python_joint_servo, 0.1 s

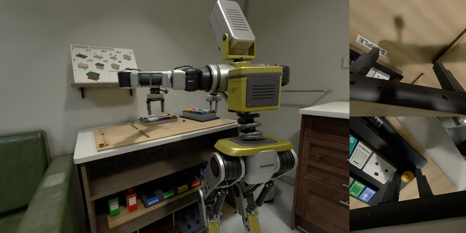R joints 87 18 -87 61 -94 90 55, 562 -114 886, 0 0 -100, -21 -98 0, 31. L joints 100 74 -97 107 -87 92 -107, 402 364 926, 0 0 -100, -65 76 0, 110. Torso joints 357. Base. Camera -634 421 1075, 97 -17 -18, -18 -98 -4
right.servo_j([1.511, 0.318, -1.512, 1.072, -1.639, 1.579, 0.968])
right.gripper.move(0.031)
left.servo_j([1.749, 1.293, -1.697, 1.867, -1.511, 1.600, -1.861])
left.gripper.move(0.110)
torso.move(0.357)
base.move(0.000, 0.000, 0.000)

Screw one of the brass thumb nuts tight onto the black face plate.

right.servo_j([1.512, 0.318, -1.512, 1.072, -1.639, 1.580, 0.970])
right.gripper.move(0.039)
left.servo_j([1.749, 1.291, -1.696, 1.864, -1.510, 1.601, -1.857])
